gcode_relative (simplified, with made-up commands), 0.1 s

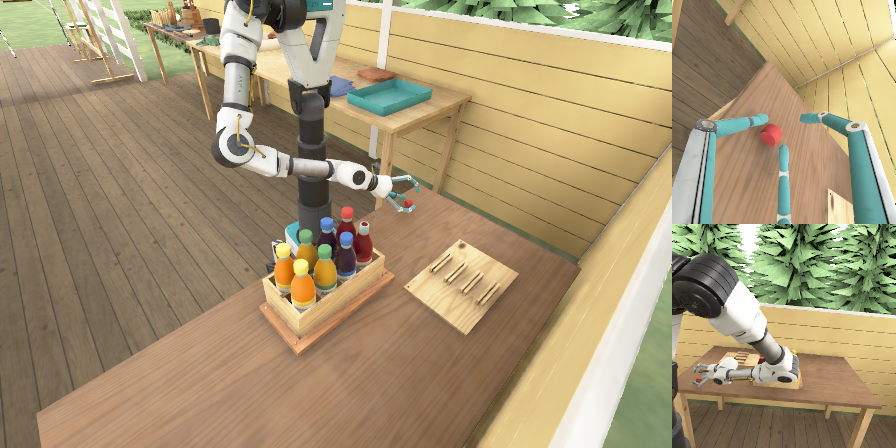R 400 180 41, 19 83 -53, 90 7 42, 56, tips 0 -34 199, 30 18 200, -30 17 200. Base. Camera 1005 -591 721, -62 44 -66, 57 82 2

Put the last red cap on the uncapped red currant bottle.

G91 G1 X0.0 Y-0.1 Z-2.5 A0.0 B0.0 C0.0 S55.8
